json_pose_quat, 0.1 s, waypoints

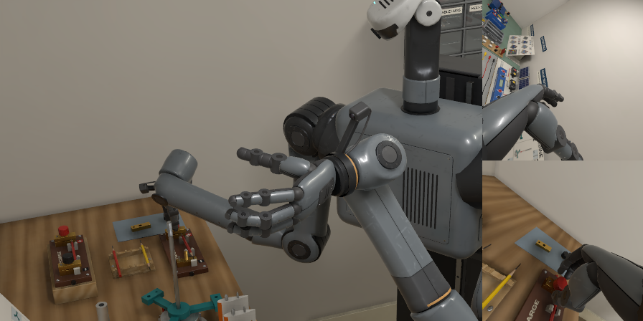R 44 -695 843, 0 0 -100, -59 -81 0, 32, tips 16 22 123, 26 71 124, 6 71 124, -13 40 65. L 528 -10 1339, 59 -79 17, -81 -55 23, 96, tips 17 13 122, 29 -106 123, 6 -107 125, -18 -107 121. Base. Camera 1267 659 1819, -68 -61 -41, -65 76 -6
{"right": {"position": [0.044, -0.695, 0.843], "rotation": [0.000, 0.950, -0.312, 0.002], "gripper": 0.032, "thumb": [0.016, 0.022, 0.123], "index": [0.026, 0.071, 0.124], "middle": [0.006, 0.071, 0.124], "ring": [-0.013, 0.040, 0.065]}, "left": {"position": [0.528, -0.010, 1.339], "rotation": [0.421, 0.604, -0.220, 0.640], "gripper": 0.096, "thumb": [0.017, 0.013, 0.122], "index": [0.029, -0.106, 0.123], "middle": [0.006, -0.107, 0.125], "ring": [-0.018, -0.107, 0.121]}, "base": [0.000, 0.000, 0.000]}

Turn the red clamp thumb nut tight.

{"right": {"position": [0.044, -0.694, 0.843], "rotation": [0.001, 0.999, 0.046, 0.001], "index": [0.026, 0.072, 0.124], "middle": [0.006, 0.072, 0.124], "ring": [-0.013, 0.040, 0.066]}, "left": {"position": [0.527, -0.010, 1.339]}}
